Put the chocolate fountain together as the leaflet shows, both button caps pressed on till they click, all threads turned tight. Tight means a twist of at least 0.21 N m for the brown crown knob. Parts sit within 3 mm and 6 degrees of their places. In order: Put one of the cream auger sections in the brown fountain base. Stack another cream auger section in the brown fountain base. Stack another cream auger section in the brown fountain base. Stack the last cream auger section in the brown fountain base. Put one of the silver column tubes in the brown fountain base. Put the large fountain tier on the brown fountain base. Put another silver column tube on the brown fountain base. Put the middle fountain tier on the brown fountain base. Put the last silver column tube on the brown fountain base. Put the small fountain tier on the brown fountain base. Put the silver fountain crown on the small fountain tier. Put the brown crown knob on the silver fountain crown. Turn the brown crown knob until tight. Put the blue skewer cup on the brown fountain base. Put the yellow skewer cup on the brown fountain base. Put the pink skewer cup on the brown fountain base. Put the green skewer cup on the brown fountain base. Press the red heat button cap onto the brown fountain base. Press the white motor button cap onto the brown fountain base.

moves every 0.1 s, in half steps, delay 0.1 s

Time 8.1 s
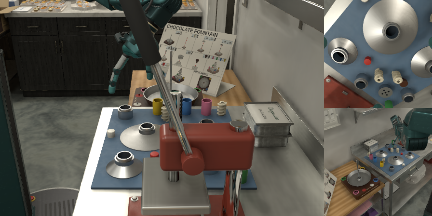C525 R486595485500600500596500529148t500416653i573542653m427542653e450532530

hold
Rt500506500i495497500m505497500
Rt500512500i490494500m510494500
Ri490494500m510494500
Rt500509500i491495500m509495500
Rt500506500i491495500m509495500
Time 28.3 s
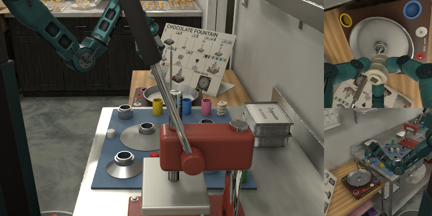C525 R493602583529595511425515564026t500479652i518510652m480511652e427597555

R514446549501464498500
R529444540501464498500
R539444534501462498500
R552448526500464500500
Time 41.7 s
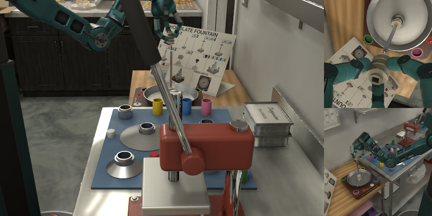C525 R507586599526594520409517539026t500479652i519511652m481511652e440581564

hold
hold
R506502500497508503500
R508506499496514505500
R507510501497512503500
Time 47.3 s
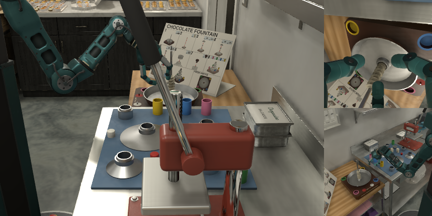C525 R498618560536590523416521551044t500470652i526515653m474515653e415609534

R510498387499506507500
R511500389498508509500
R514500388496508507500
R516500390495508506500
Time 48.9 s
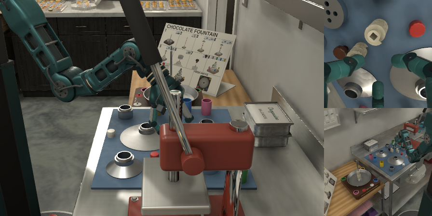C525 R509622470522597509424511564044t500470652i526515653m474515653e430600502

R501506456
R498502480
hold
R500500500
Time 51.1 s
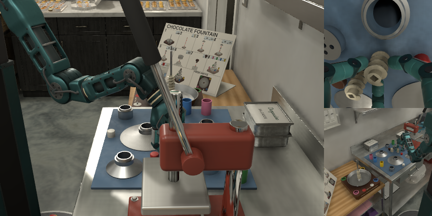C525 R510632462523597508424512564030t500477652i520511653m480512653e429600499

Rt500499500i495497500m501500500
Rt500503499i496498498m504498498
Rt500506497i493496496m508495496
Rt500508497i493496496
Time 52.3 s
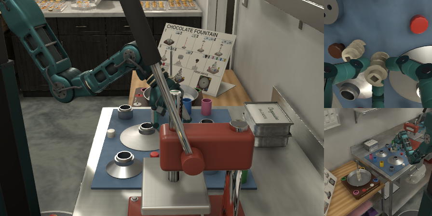C525 R509623481523597509422512562026t500478652i518510652m481511652e428603506

R494470611500482500500m510493495
R494472611499480502500m510493495
R493472613500480503500t500508496m510493495
R495470614502480501500
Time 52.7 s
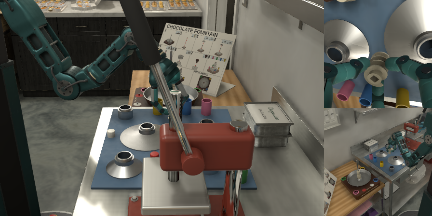C525 R507617505521597511415513551026t500478652i518510652m481511652e429604515

R497468611502478501500
R497466611502478501500
R497466611502476501500
R498464609502476501500
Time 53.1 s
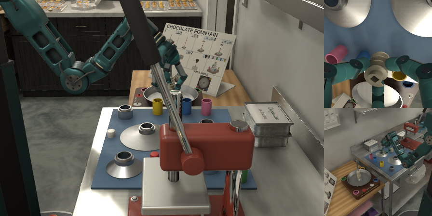C525 R506611525519597514409512539026t500479652i518510652m481511652e431603521

R501462609500476500500
R501460609501476498500t500508497m510493495
R501460609502474501500m510493495
R504458609502474501500m510493495
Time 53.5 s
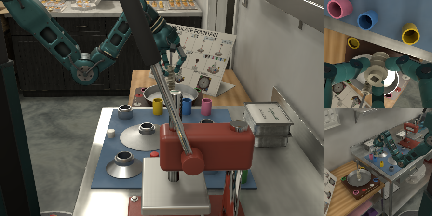C525 R506603548516597517403512522026t500479652i518510652m481511652e436599531

R505456607502474501500m510493495
R507456606501474498500m510492495
R505458607501476498500m510492495
R504460609503478500500m510492495
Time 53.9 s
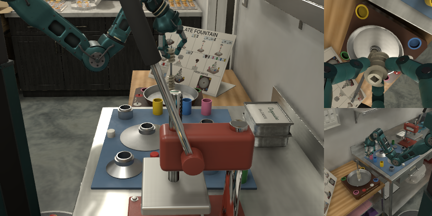C525 R508594571513597520401512504026t500478652i518510652m481511652e442591542

R505464607502480501500m510492495
R503472600500482500500m510492495
R501480585501486498500m510492495
R499486560501490498500m510492495
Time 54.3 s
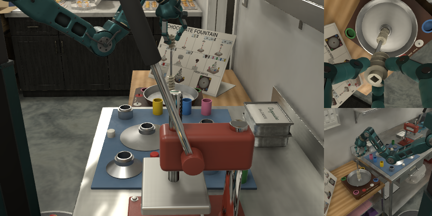C525 R508587593509597521401511490026t500478652i518510652m481511652e446582554

R500492534m510492495
R500496513501498498500m510492495
Rm510492495
Rm510492495
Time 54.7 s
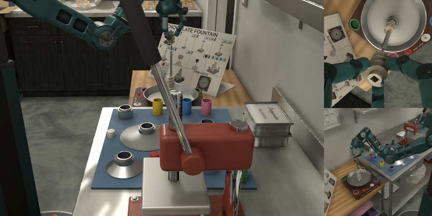C525 R508586599509597522402512486026t500478652i518510652m481511652e446579559

R501500498m510492495
Rm510492495
R504502498497498500500m510492495
R503506497496496502500m510492495
R503512497m510492495
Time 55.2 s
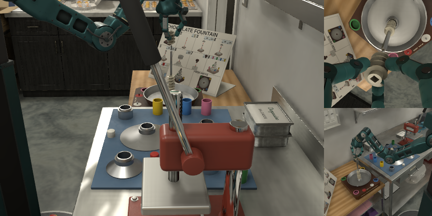C525 R508586599509597522402512486026t500478652i518510652m481511652e446578559

R501516498m510492495
R500518500m510492495
R500518500m510491495
R500516500m510491495
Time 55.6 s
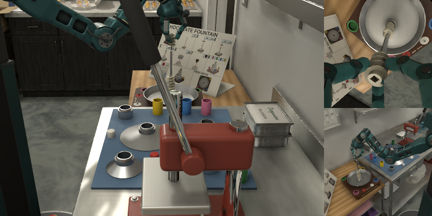C525 R509590599508598520402511485026t500478652i518510652m481511652e446580558

R500516500m510491495
R498518499m510491495
R498518499m510491495
R500516500m510491495
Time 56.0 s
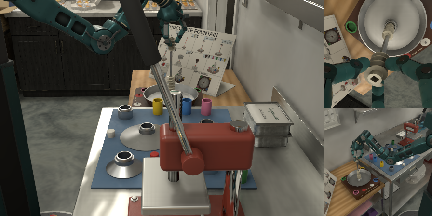C525 R509593599508598520402511485026t500478652i518510652m481511652e444582557

R500512500m510491495
Ri491494495m510491495
R500502500m510491495
Rm510491495
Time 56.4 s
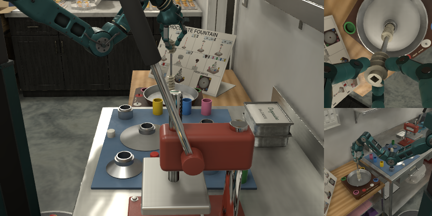C525 R509595599508598521402511485026t500478652i518510652m481511652e444583557

Ri491494496m510491495
R500506500i491494496m510491495
R500520500i491494496m510491495
R500538500m510491495
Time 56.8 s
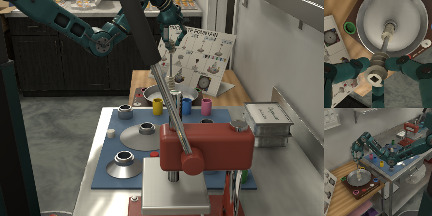C525 R509596599508598521402511485026t500478652i518510652m481511652e444583557

R500552500m510491495
R500560500m510491495
R501562498m510491495
R500560497i491494496m510491495
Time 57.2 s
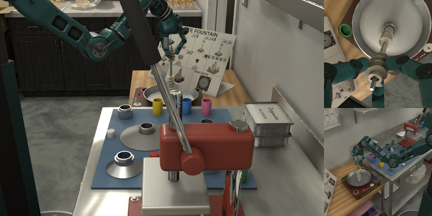C525 R509606599508598520402511485026t500479652i518510652m481511652e440587555

R498552499m510491495
R500542500i491494496m510491495
R500530500i491494496m510491495
R500518500m510491494
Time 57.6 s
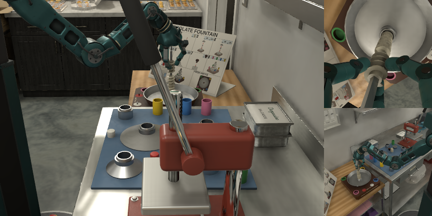C525 R509618599508598520402511485026t500479652i518510652m481511652e437592552

Rm510490494
Rm510490494
Ri491494496m509491495
Ri491494496m509491495
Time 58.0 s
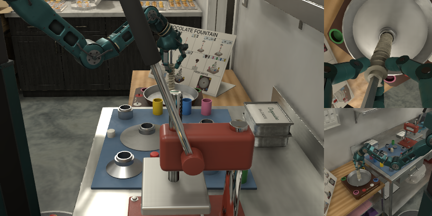C525 R509619599508598521402511485026t500479652i518510652m481511652e436592552

Rt500505498i495496497m506494497
Rt500501500i499499500m501499500
Rt500499500i501500500m499500500
Rt500498500i501501500m499501500
Rt500498500i502501500m499501500
Rt500498500i502501500m498501500
Rt500494500i507504500m495503500
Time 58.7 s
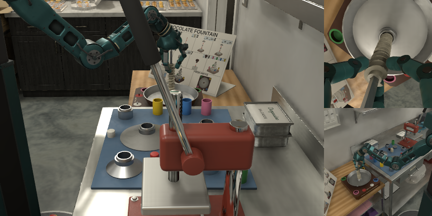C525 R509619599508598521402511485030t500476652i519511652m479512652e436592552

hold
hold
R500480500
R500460497
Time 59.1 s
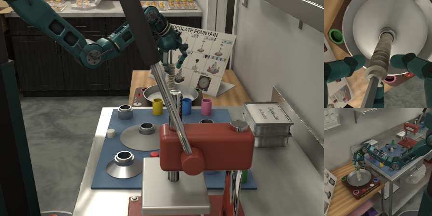C525 R509619599508598520402511485043t500470652i526515653m475515653e437592552

R498450493
R492458482499502502500
R482472456499512502500
R475484428500522500500
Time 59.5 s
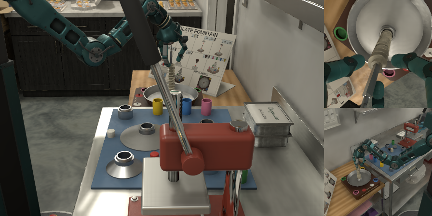C525 R508610596508598520402511486043t500470652i526515653m474515653e438591552

R470496406500528500500
R474500396502532501500
R480508391500534503500
R487512389499536502500
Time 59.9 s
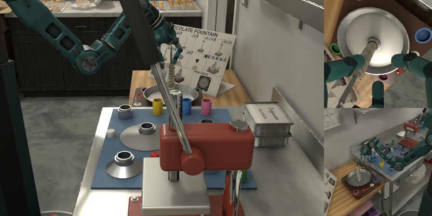C525 R502609577512597519401511507043t500470652i526515653m474515653e432598543

R493514388499536502500
R497514390499536502500
R503516389499538502500
R507516390499538502500
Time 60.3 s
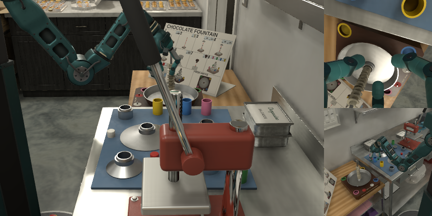C525 R501612554516597516406510532043t500470652i526515653m474515653e429603534

R512516391497538500500
R517516394498538499500
R522518395498538499500
R526518393498536499500
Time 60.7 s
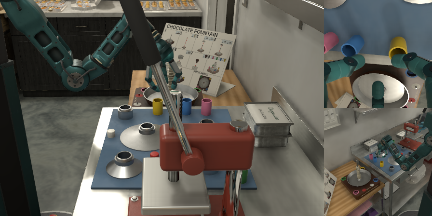C525 R504615531520597511418510557043t500470652i526515653m474515653e429604527

R530516394498536499500
R532516395498536499500
R533516397498536499500
R536514399498534499500
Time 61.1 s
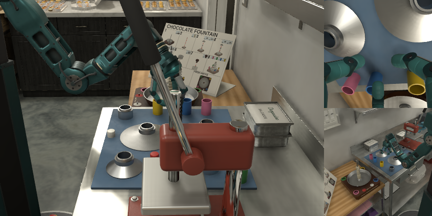C525 R510619509522597505436511576043t500470652i526515653m474515653e433602519

R538514398498534499500
R538512398500532497500
R535510401500530497500
R530508407498526499500
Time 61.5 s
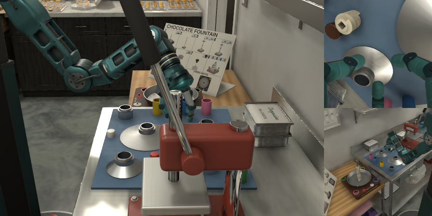C525 R518622487523597500455511589043t500470652i526515653m474515653e439596512

R521506426498520499500
R512504452498512499500
R504502477498506499500
hold
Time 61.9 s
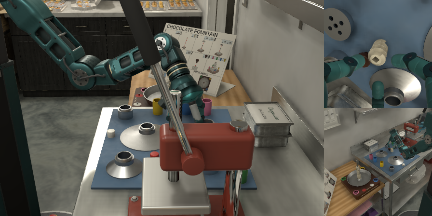C525 R522623473523597497467511594043t500470652i526515653m474515653e443593507

R500498500
hold
hold
hold
R502514501498500499500
